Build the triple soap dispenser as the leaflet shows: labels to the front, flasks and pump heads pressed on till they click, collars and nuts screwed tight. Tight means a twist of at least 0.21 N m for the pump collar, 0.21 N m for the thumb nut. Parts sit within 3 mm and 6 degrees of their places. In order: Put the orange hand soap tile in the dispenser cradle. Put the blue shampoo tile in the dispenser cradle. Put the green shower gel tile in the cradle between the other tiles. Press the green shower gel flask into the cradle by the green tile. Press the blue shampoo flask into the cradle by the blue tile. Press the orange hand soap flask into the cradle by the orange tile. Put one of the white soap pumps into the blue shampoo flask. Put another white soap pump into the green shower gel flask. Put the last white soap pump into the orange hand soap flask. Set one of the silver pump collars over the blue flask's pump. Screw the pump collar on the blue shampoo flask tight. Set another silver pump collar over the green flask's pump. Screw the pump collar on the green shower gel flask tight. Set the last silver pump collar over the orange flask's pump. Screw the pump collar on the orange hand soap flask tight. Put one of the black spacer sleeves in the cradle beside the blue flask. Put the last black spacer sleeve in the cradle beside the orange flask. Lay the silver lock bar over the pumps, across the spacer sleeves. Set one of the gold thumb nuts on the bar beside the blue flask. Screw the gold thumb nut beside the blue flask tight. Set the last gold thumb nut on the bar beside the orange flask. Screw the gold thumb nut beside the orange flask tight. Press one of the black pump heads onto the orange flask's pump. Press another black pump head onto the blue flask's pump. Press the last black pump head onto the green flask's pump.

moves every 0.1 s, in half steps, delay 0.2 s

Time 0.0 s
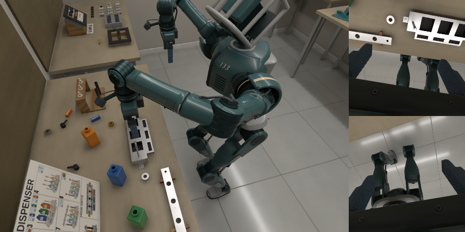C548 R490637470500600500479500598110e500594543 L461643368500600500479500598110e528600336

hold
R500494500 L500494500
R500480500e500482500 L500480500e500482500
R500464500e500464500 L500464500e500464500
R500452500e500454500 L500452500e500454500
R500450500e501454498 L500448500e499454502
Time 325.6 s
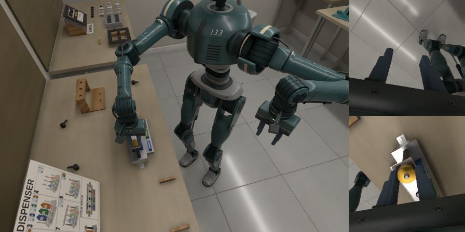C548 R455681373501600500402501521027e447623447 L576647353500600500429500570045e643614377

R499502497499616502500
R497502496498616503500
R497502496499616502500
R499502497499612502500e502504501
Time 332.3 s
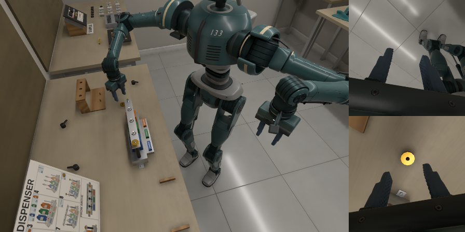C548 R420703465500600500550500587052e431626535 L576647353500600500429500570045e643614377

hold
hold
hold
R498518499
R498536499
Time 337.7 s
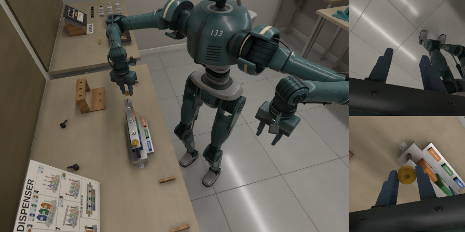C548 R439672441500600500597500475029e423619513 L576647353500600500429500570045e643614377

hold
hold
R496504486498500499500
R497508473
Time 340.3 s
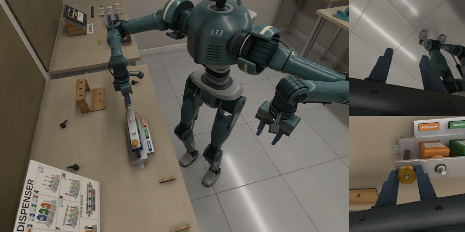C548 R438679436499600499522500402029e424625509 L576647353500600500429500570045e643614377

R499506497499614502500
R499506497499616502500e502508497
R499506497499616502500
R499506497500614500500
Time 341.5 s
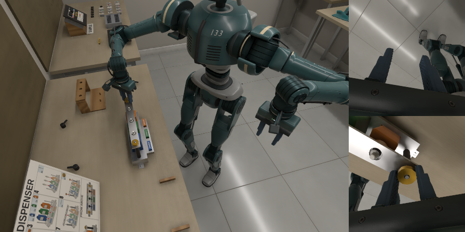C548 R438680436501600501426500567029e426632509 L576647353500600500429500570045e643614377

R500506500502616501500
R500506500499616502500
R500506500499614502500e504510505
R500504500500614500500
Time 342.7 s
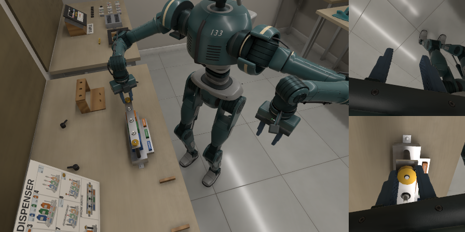C548 R438680437501600499586500551029e428638510 L576647353500600500429500570045e643614377

R501506498500500500510
R501506498500500500509
hold
R502498501
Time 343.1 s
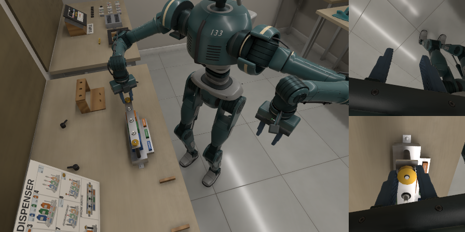C548 R438680436501600499587500550038e428639510 L576647353500600500429500570045e643614377

R502498501500494500500
R500500500500470500500
R500500500501442498500
R500498500499416497500
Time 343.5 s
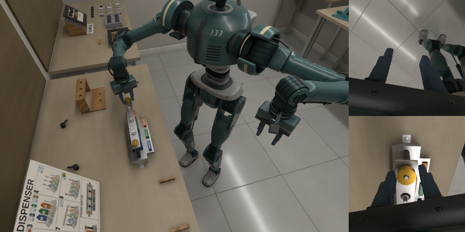C548 R438680436501600499584500554038e428638510 L576647353500600500429500570045e643614377

R498498499498396499500e492480502
R499500502500388500500
R499500502500386500500
R500500500500386500500
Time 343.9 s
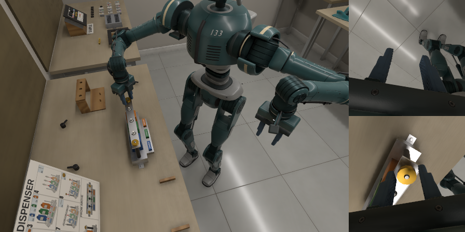C548 R438680436501600500534500594038e427635509 L576647353500600500429500570045e643614377

R498498499500384500500
R500498500501386498500
R500498500501386498500
R500500500499384497500e494482499
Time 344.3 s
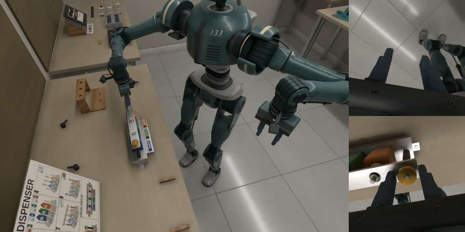C548 R438680436501600501452500587038e426633509 L576647353500600500429500570045e643614377

R498500499498386499500
R497500501500386500500
R500498500500386500500
R500498500500384500500
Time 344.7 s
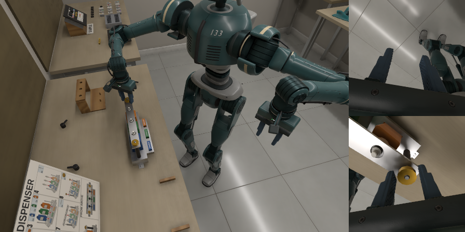C548 R438680436500600501402500522038e425630509 L576647353500600500429500570045e643614377

R500500500500384500500
R500500500501384498500
R498498499501384498500
R498498499498384499500e496484503
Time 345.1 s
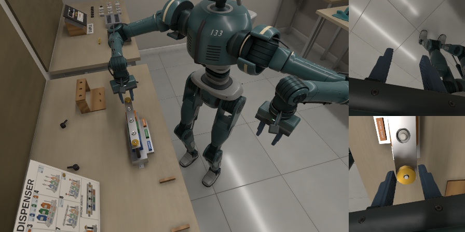C548 R438680436499600501419499441038e424628509 L576647353500600500429500570045e643614377

R500500500498386499500
R500500500500386500500
R501498498500386500500
R501498498501386498500
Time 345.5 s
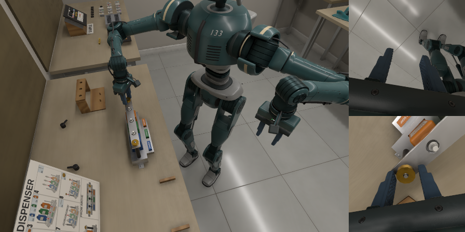C548 R438679436499600499492499400038e424625510 L576647353500600500429500570045e643614377

R500500500501390498500
R500500500500410500500
R500500500500434500500
R500500500500464500500
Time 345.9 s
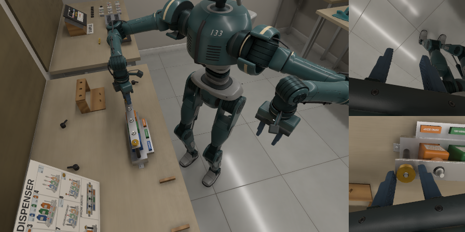C548 R438679436500600499567500426038e423624510 L576647353500600500429500570045e643614377

R500500500498488499500
hold
R500500500500500500500
R500502500500500500488e498492499
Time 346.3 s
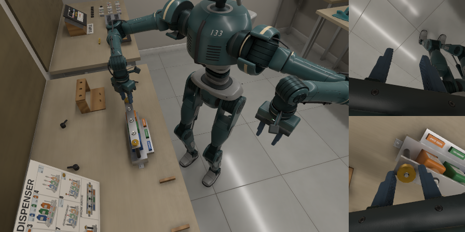C548 R438679436500600498582499443038e423624510 L576647353500600500429500570045e643614377

hold
hold
hold
R500500500502506501500
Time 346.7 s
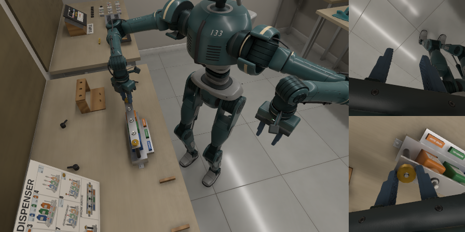C548 R438679436500600498582499443028e423623510 L576647353500600500429500570045e643614377

R499500502503528499500
R501502503503556499500
R501502503503586499500
R502502501500606500500
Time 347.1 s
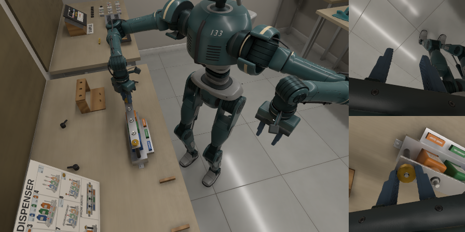C548 R438679436500600499573499432028e423623509 L576647353500600500429500570045e643614377

R500502500500614500500
R500502500502614501500
R501502498502614501500
R501502498500616500500e502506501
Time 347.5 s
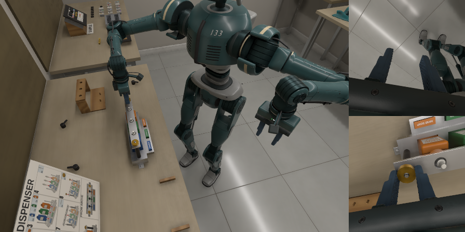C548 R438679436500600500505500400027e424626509 L576647353500600500429500570045e643614377

R501502498499616502500
R502502497499614502500
R502502497500616500500
R500502496500614500500
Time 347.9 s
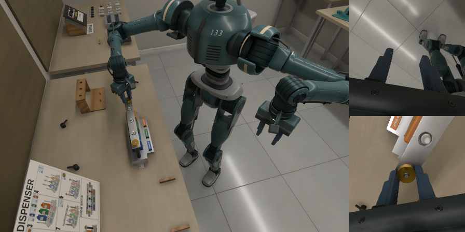C548 R438680437500600500428500431027e424627510 L576647353500600500429500570045e643614377

R500502496499614502500
R498502495499614502500e502506501
R498500495499616502500
R498500495499616502500
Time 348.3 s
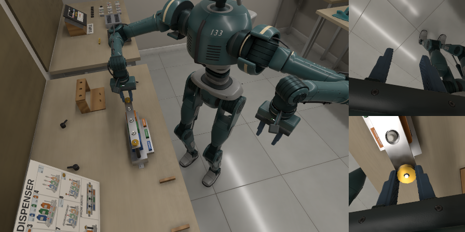C548 R438680437500600500400500508027e425630510 L576647353500600500429500570045e643614377

R497500496499616502500
R497500496499614502500
R497500496499616502500
R497500496499616502500e503508499
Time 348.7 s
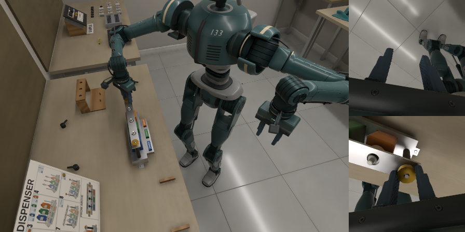C548 R438680437501600501441500580027e426633509 L576647353500600500429500570045e643614377

R497500498499616502500
R497500498501616503500
R497500498501614503500
R497500498501612503500
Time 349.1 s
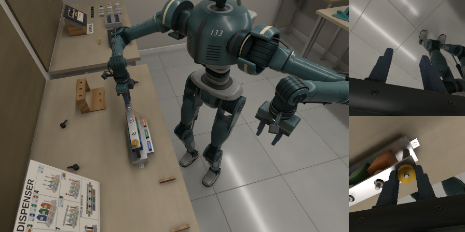C548 R438680436501600500521500598027e427635509 L576647353500600500429500570045e643614377

R497500498499592502500 L500500500
R498502499499566502500
R497500501499536502500
Re497494501
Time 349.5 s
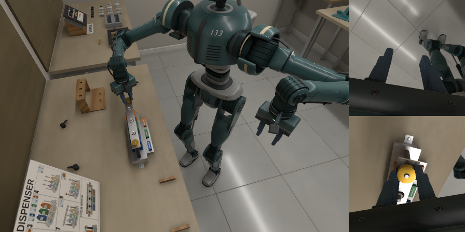C548 R438680436501600500581500559027e428638509 L576647353500600500429500570045e643614377

R497500501500502500500
hold
R497500501502500501510
hold
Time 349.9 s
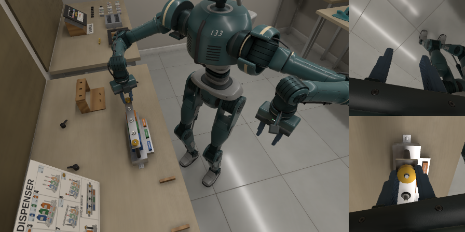C548 R438680436501600499587500550027e428638509 L576647353500600500429500570045e643614377

hold
hold
R501500498500494500500
R501500498498470499500
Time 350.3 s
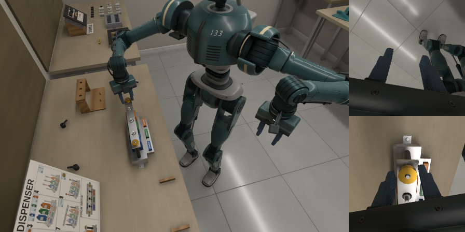C548 R438680436500600500587500549037e428638509 L576647353500600500429500570045e643614377

R500500500498442499500
R499500502500416500500
R500500500500396500500
R500500500498386499500
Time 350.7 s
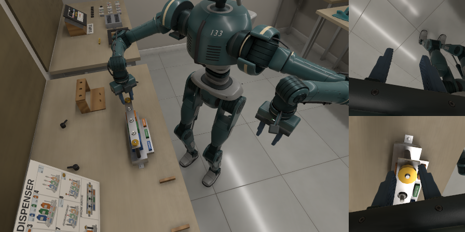C548 R438680436500600500568500573037e427636509 L576647353500600500429500570045e643614377

R500500500498386499500
R500500500500386500500e493480501
R500500500500384500500
R500498500501384498500
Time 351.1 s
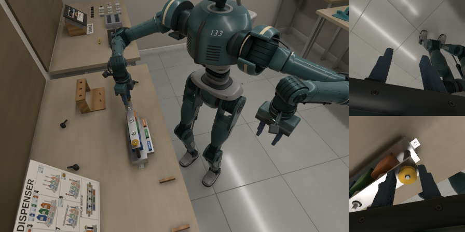C548 R438680436500600499492501600037e426633510 L576647353500600500429500570045e643614377

R500500500501386498500
R500500500500386500500
R500500500500384500500
R500498500498384499500
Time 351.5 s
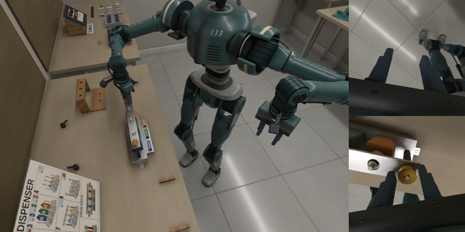C548 R438680436500600500420500560037e425631509 L576647353500600500429500570045e643614377

R500500500498384499500
R500500500500384500500e496484500
R500500500500386500500
R500500500501384498500
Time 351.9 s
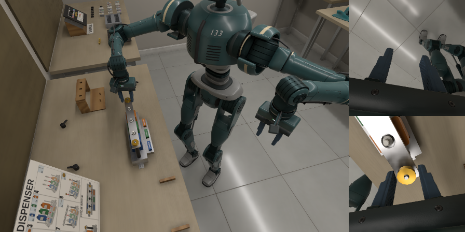C548 R438680436500600499402500478037e424628510 L576647353500600500429500570045e643614377

R500500500501384498500
R500500500500384500500
R500500500500384500500
R499500502500386500500
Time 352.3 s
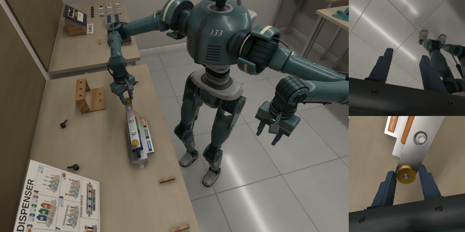C548 R438680436501600500452500412037e424626509 L576647353500600500429500570045e643614377

R500498500498384499500e497484498
R500500500498384499500
R500500500500388500500
R500500500500408500500
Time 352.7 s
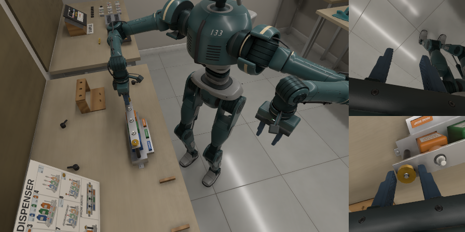C548 R438679436500600500535500406037e423624509 L576647353500600500429500570045e643614377

R500500500500434500500
R500500500500464500500
hold
hold
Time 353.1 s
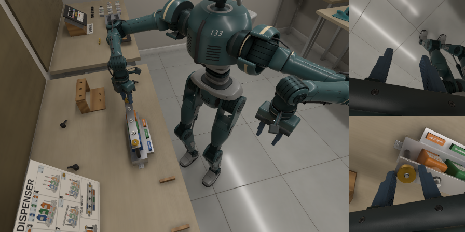C548 R438680436500600500582500443037e423623509 L576647353500600500429500570045e643614377

R500500500500500500488
hold
hold
hold
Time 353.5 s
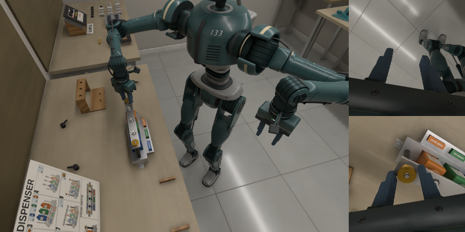C548 R438680436500600500583500445029e423623509 L576647353500600500429500570045e643614377

R500500500500506500500
R500500500501528498500
R500502500501558498500
R500502500500586500500
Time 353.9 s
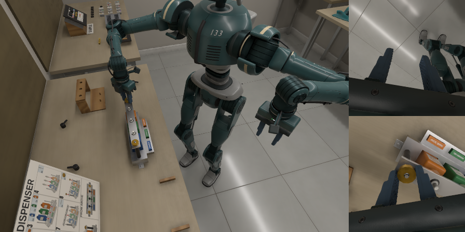C548 R438680436500600500581500442029e423623509 L576647353500600500429500570045e643614377

R500502500499604502500
R500502500500612500500e502504501
R500502500500616500500
R501502498500616500500
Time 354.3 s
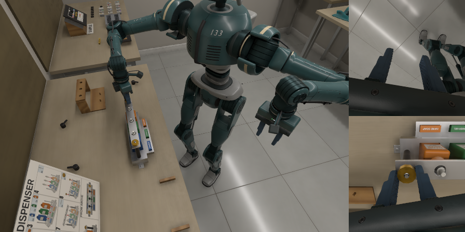C548 R438680436500600500528500404029e424625510 L576647353500600500429500570045e643614377

R501502498502614501500
R501502498502614501500
R499502497500614500500
R499502497499616502500e501504498
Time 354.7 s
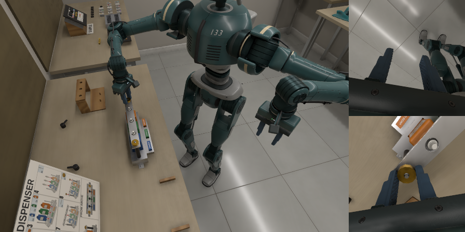C548 R438680437500600500446500416029e424627510 L576647353500600500429500570045e643614377

R499502497499616502500
R499502497499616502500
R499502497499616502500
R497502496499616502500
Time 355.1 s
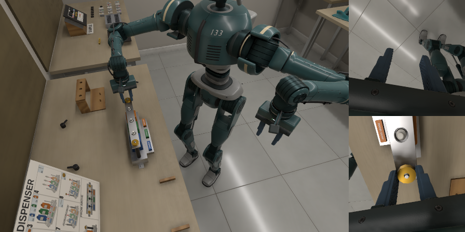C548 R438680437500600500401500485029e425629510 L576647353500600500429500570045e643614377

R497502496499616502500
R497502496499616502500
R497502496499616502500e503508499
R497502496501616503500
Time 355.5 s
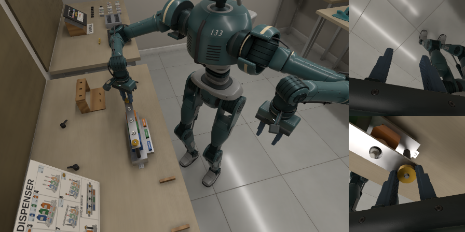C548 R438680437500600500424500565029e426632510 L576647353500600500429500570045e643614377

R497502496501616503500
R497502498499614502500
R497502498499614502500
R497502498499616502500
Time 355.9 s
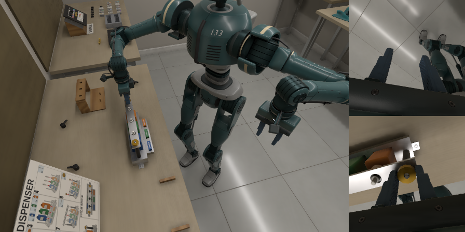C548 R438680436500600500499500600029e427634509 L576647353500600500429500570045e643614377

R497502498499614502500e504510497
R498502499500594500500
R498502499500566500500
R498502499500536500500
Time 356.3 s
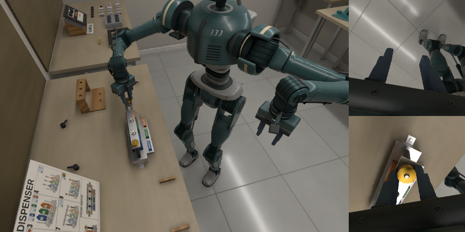C548 R438680436500600500573500568029e427637509 L576647353500600500429500570045e643614377

hold
hold
R498502499500500500510
R498502499500500500509
